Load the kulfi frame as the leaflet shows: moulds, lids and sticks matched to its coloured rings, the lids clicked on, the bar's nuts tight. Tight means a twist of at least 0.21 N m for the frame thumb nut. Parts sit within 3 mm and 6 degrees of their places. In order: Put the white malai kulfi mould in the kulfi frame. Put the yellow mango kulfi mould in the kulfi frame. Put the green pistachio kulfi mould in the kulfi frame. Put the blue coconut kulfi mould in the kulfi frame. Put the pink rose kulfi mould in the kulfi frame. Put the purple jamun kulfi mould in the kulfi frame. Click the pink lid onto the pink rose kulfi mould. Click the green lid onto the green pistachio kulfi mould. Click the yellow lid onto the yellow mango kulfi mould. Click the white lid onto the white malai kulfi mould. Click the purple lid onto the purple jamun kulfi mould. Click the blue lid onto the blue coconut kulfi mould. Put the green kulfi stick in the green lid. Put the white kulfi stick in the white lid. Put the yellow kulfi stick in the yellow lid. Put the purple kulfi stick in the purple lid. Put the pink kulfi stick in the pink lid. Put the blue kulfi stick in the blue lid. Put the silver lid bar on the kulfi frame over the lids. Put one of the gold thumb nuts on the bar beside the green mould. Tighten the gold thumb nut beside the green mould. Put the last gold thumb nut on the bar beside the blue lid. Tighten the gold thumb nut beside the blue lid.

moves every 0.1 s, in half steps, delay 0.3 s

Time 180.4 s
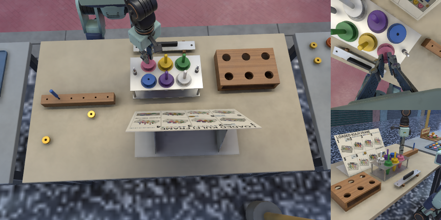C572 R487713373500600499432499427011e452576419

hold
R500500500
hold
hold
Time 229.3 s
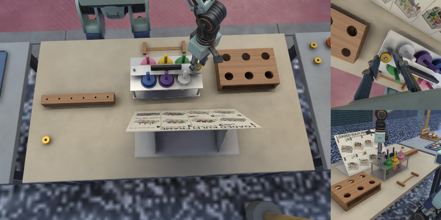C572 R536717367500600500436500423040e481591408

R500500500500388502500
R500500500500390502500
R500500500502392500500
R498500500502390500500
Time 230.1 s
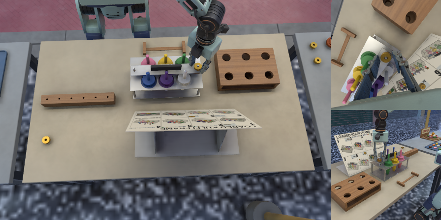C572 R536717367500600500583500444040e470595396

R502500500500444500500
R500500500500474500500
R500500500500492500500
hold
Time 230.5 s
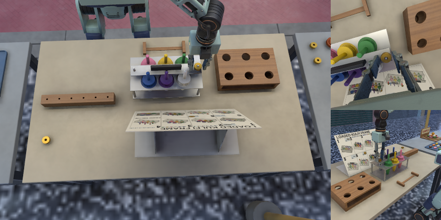C572 R536717367500600500600500509040e466598391

R500500500500500500481
hold
R500500500
hold
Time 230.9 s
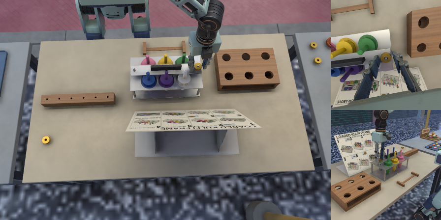C572 R536717367500600500599500517040e465599390

hold
hold
R500500500500508500492
R500500500500546500500
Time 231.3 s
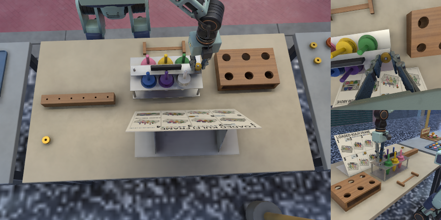C572 R536717367500600500599500517028e465599390

R500500500500584500500
R500500500500600500500
R500500500500606500500
R500500500500606500500
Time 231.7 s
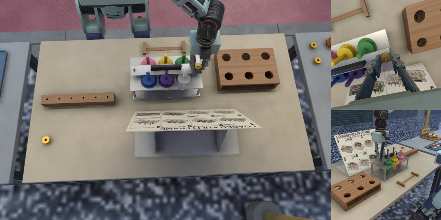C572 R536717367500600500599500484028e467597393

R500500500498604500500
R500500500498606500500
R500500500500606500500
R500500500500604500500
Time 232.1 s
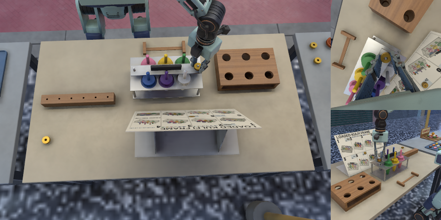C572 R536717367500600500566500425028e471595397

R500500500498604500500
R500500500498604500500
R498500500500604500500
R498500500500604500500
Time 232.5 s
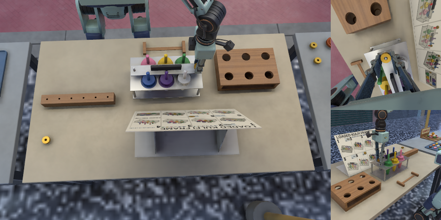C572 R536717367500600500481500402028e477592404

R500500500500606500500
R500500500500604500500
R500500500500604500500
R500500500500604502500
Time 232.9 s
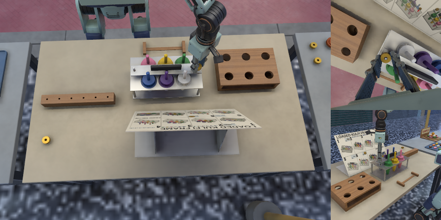C572 R536717367500600500417500445028e482591409

R498500500500604502500
R498500500498604500500
R498500502498606502500
R498500500500604502500
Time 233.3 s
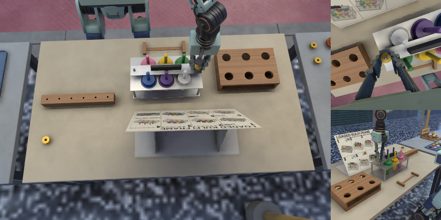C572 R536717367500600501401500511028e485591413

R498500500500606500500
R498500502500604502500
R498500502500604502500
R498500502500606502500
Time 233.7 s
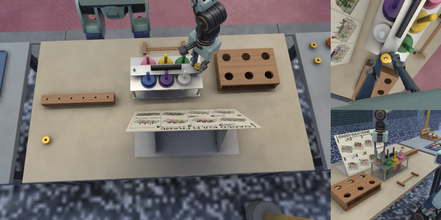C572 R536717367500600500438500579028e490591418

R498500502500600502500
R498500502500560502500
R498500502500520502500
hold
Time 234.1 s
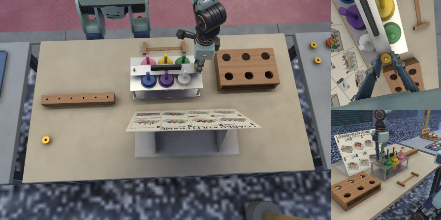C572 R536717367500600500522500598028e496593424

hold
R498500502500498500515
R498500502500498500512
hold
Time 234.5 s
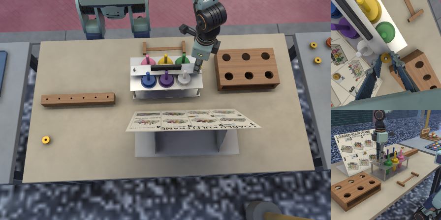C572 R537717367500600500531500595028e497593425

hold
R502500498500492500500
R500500498500452500500
R500500500500412500500
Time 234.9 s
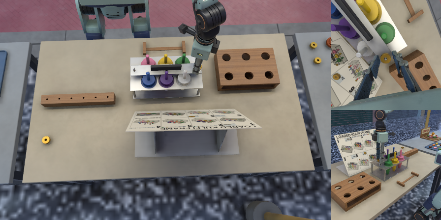C572 R536717367500600500530500595040e497593425

R500500500500394500500
R500498500500390500500
R500498500500390500500
R500500500500392500500
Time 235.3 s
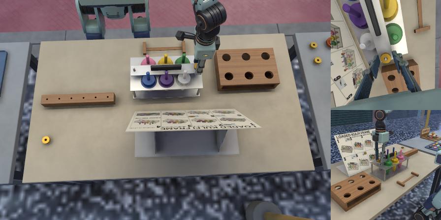C572 R536717367500600500486500599040e494592423

R500500500500392500500
R500500500500390500500
R500500500502390500500
R500500500502390500500
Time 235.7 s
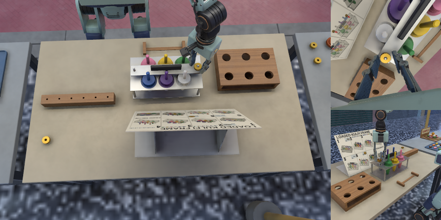C572 R536717367500600499417500556040e489591417

R500500498500390500500
R500500500500390500500
R500500500500392500500
R500500500500390500500
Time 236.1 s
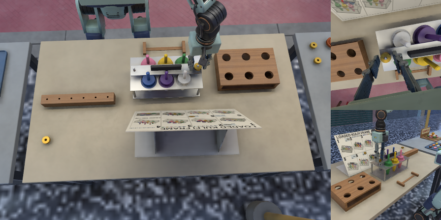C572 R536717367500600500403500475040e484591412

R500500500500388502500
R500500500500388502500
R500500500502390500500
R500500500502392500500
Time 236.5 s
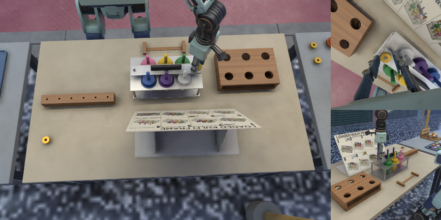C572 R536717367500600499462499407040e478592405

R500500498500390500500
R500500500500390500500
R500500500500390500500
R500500500500390500500
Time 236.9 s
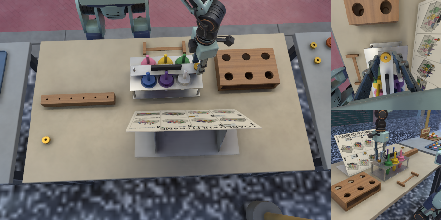C572 R536717367500600500534500406040e474593401

R500502500500392502500
R500500500500396502500
R502500500502418500500
R500500500502446500500
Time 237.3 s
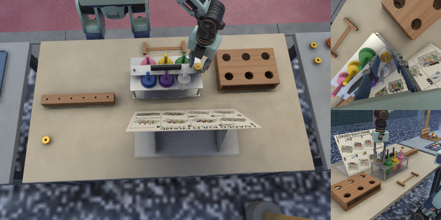C572 R536717367500600500593500462040e469596395

R500500500500472500500
hold
R500500500
R500500500500502500481
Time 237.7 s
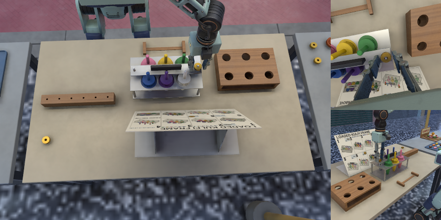C572 R536717367500600500599500516040e466599390

R500500500
hold
hold
hold
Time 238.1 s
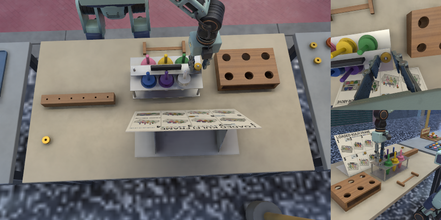C572 R536717367500600500599500517035e466599390

hold
R500500500500508500492
R500500500500544500500
R498500500500584500500
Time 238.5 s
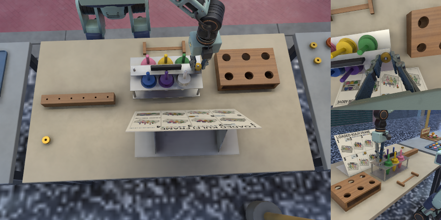C572 R536717367500600500599500517028e466599390

R498500500500602500500
R498500500498604500500
R500500500498604500500
R500500500498606500500
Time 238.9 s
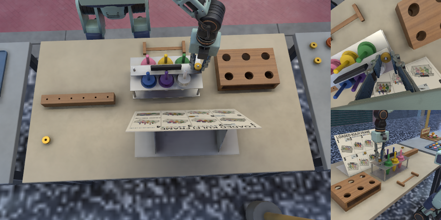C572 R536717367500600500597500474028e467597393

R500500500498604500500
R498500500498604500500
R498500500498602500500
R500500500498604500500
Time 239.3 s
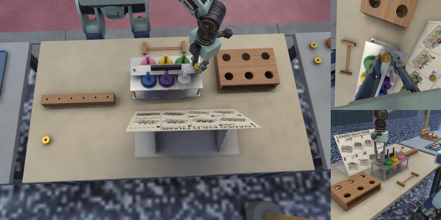C572 R536717367500600500549500413028e472594398

R500500500498606500500
R500500500498606500500
R500500500498602500500
R500500500498604500500
